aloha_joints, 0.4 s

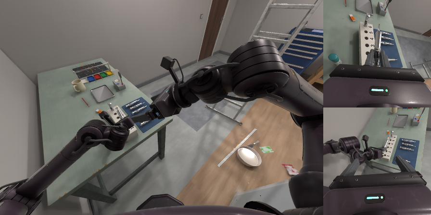R joints 88 49 -56 135 -66 1 -56, 396 23 369, 33 72 -61, 86 -49 -11, 110. L joints 26 41 -37 130 -65 -87 -35, 506 166 174, 82 17 -55, 38 -87 31, 18. Torso joints 719. Camera 136 -7 629, 70 -6 -71, -8 -100 0
[0.458, 0.716, -0.649, 2.268, -1.132, -1.521, -0.612, 0.17, 1.541, 0.847, -0.974, 2.352, -1.147, 0.020, -0.969, 1.00, 0.719]

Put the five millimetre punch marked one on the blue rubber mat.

[0.451, 0.683, -0.628, 2.258, -1.193, -1.533, -1.163, 0.00, 1.541, 0.847, -0.973, 2.352, -1.147, 0.021, -0.969, 1.00, 0.719]
